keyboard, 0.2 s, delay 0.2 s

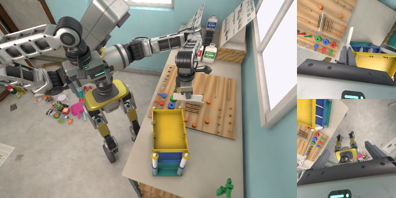R -216 430 403, 0 100 0, -85 0 -53, 110. L 159 594 482, 19 98 -2, -15 1 -99, 3. Base. Camera 929, -3 78 62, 100 4 0

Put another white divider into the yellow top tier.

L> a22 r12 s39 q2 x2
